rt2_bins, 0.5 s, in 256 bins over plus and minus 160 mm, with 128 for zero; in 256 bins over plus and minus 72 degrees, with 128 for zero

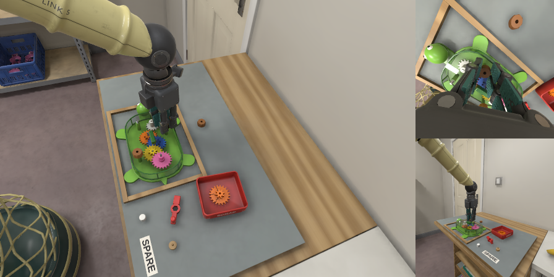R 793 -147 80, 1 0 -100, 25 -97 0, 21. Camera 668 -559 594, 32 49 -81, 88 -48 6

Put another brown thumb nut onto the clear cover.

0 128 128 128 128 128 127 172
